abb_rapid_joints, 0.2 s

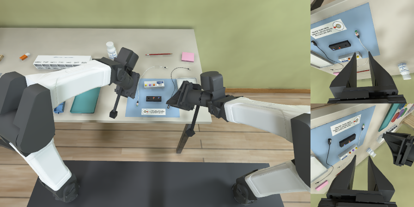R joints 23 0 137 -12 64 43, 379 -58 132, 51 68 -53, -12 66 74, 26. L joints 28 17 102 35 97 13, 429 120 109, 45 -10 -89, 22 97 0, 26. Camera 23 1 691, 54 1 -84, 1 -100 0
T_ROB_R: MoveAbsJ [22.5,0.4,136.9,-11.6,64.2,43.4], vmax, fine, tool0;
T_ROB_R: g_MoveTo 25.9;
T_ROB_L: MoveAbsJ [27.5,16.7,101.7,35.1,96.8,12.8], vmax, fine, tool0;
T_ROB_L: g_MoveTo 26.1;

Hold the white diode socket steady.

T_ROB_R: MoveAbsJ [22.6,5.6,131.7,-9.3,61.9,46.6], vmax, fine, tool0;
T_ROB_L: MoveAbsJ [26.9,26.6,89.5,44.4,95.4,16.1], vmax, fine, tool0;
